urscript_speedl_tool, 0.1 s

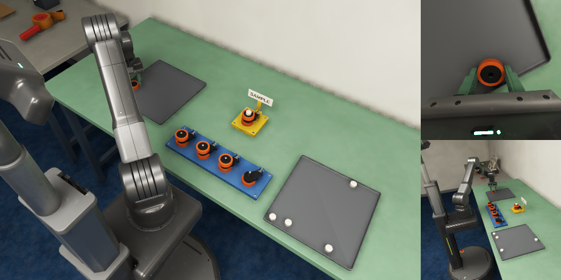R -343 963 1106, 0 100 0, -91 0 -42, 49. Base. Camera 982, 1 78 63, 100 -1 0

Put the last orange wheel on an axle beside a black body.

speedl(in_tool([-0.002, 0.001, -0.046, 0.00, 0.00, 0.00]), a=5)
rq_move(172)
set_base([0.000, 0.000, 0.00])
